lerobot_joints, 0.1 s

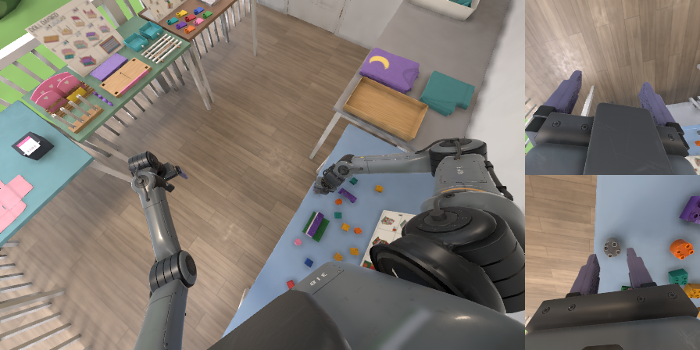R joints 16 67 -73 96 -36 -27 -33, 237 -407 822, 0 0 -100, -73 -68 0, 44. L joints 32 -3 -4 61 -3 -93 8, 607 188 980, 0 0 -100, 0 -100 0, 94. Torso joints 706. Base. Camera 205 -28 1731, 27 -17 -95, -53 -85 0
{"right_j1.pos": 16.4, "right_j2.pos": 67.1, "right_j3.pos": -73.1, "right_j4.pos": 95.9, "right_j5.pos": -36.3, "right_j6.pos": -26.7, "right_j7.pos": -32.5, "right_grip.pos": 47, "left_j1.pos": 32.2, "left_j2.pos": -3.0, "left_j3.pos": -4.4, "left_j4.pos": 60.9, "left_j5.pos": -3.1, "left_j6.pos": -93.2, "left_j7.pos": 8.4, "left_grip.pos": 100, "t1.pos": 706.2, "forward.pos": 0.0, "left.pos": 0.0, "turn_left.pos": 0.0}

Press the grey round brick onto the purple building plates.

{"right_j1.pos": 17.2, "right_j2.pos": 66.8, "right_j3.pos": -74.2, "right_j4.pos": 95.4, "right_j5.pos": -36.0, "right_j6.pos": -26.4, "right_j7.pos": -39.5, "right_grip.pos": 47, "left_j1.pos": 32.2, "left_j2.pos": -3.0, "left_j3.pos": -4.4, "left_j4.pos": 60.9, "left_j5.pos": -3.1, "left_j6.pos": -93.2, "left_j7.pos": 8.4, "left_grip.pos": 100, "t1.pos": 706.2, "forward.pos": -0.1, "left.pos": 0.0, "turn_left.pos": 0.0}
